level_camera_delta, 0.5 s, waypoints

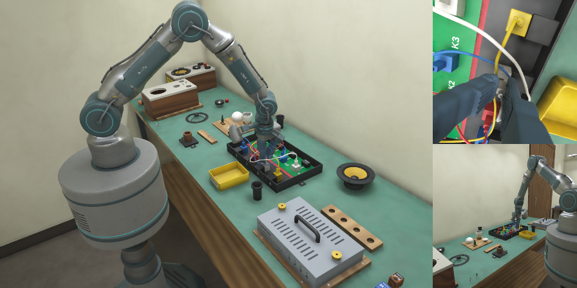R 116 723 1068, -4 99 10, -88 1 -47, 10. Base. Camera 784, -5 51 86, 100 10 0

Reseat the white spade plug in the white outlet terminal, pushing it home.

R500506500500500500490 B500500500
